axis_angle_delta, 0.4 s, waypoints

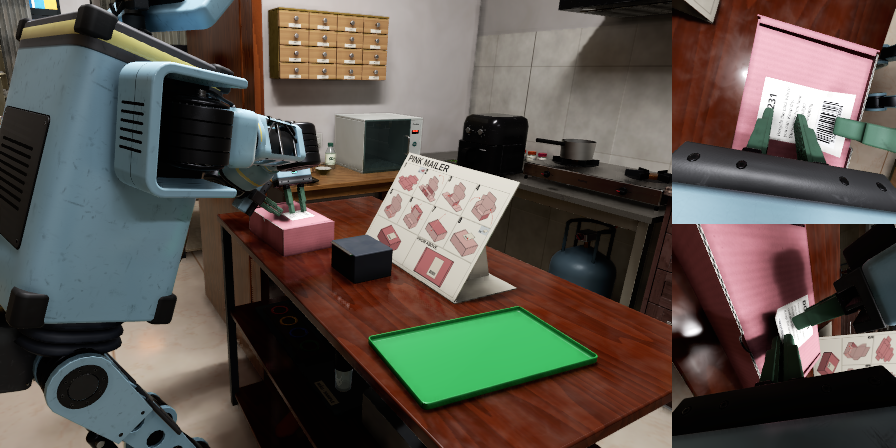R 503 127 101, 76 -18 -62, 60 -15 78, 2. L 576 120 95, -9 -37 -93, -97 24 0, 28. Base. Camera -310 -872 481, 69 65 -31, 69 -72 2

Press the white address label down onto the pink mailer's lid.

right position: 0.0 0.1 0.2; rotation: 0.97 0.25 0.05 0.5; gripper: 1.2
left position: -0.1 -0.1 -0.7; rotation: 0.12 0.92 -0.38 0.2; gripper: 2.8
